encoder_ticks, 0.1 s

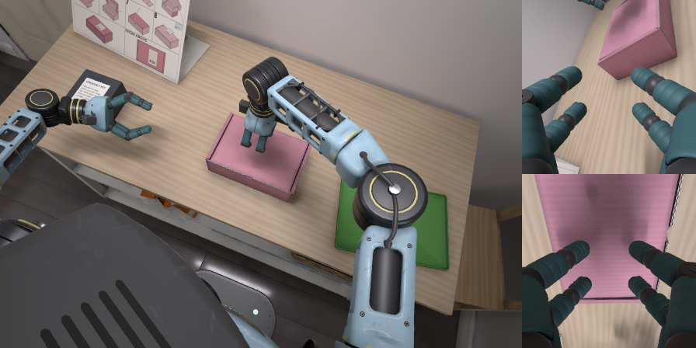R joints 92 -1 -102 62 97 -80 -117, 513 53 155, 1 0 -100, -100 1 -1, 32, tips 19 -24 132, 19 25 132, -19 26 132, -19 -25 131. L joints -12 60 3 84 141 -69 -53, 453 339 148, 41 -88 -23, -71 -16 -68, 41, tips 19 26 131, 19 -31 132, -19 -29 131, -19 31 132. Torso joints 727. Base. Camera 137 -57 862, 37 9 -92, 37 -93 6
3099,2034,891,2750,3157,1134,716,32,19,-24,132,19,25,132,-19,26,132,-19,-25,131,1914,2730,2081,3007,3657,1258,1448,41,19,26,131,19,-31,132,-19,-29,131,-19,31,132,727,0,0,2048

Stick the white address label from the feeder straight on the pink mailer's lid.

3100,2006,894,2664,3158,1123,660,14,19,-18,132,19,13,132,-19,13,132,-19,-13,131,1691,2714,2290,3095,3636,1356,1451,32,19,23,131,19,-25,132,-19,-23,131,-19,25,132,727,0,0,2048
